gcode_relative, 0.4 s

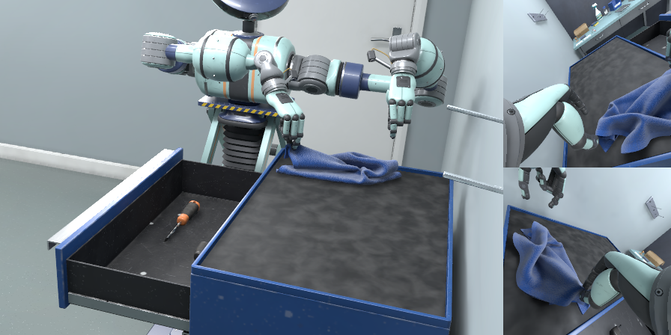R 493 264 231, 7 10 -99, 71 69 12, 0, tips 16 37 123, 18 54 124, 7 45 62, -10 43 55. L 427 501 289, 0 1 -100, -99 -17 0, 29, tips 15 -16 124, 15 -77 125, 7 -44 74, -10 -40 66. Camera 1979 574 779, -89 -25 -38, -29 96 6

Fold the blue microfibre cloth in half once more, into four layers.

T1 G91 G1 X-11.0 Y-13.5 Z23.2 A1.5 B0.6 C-0.1 S0.0
T1 M100 (thumb) -0.5 1.0 0.2
T1 M100 (index) -0.1 -1.2 -0.7
T2 G91 G1 X0.0 Y0.0 Z0.0 A0.0 B0.0 C0.0 S29.0
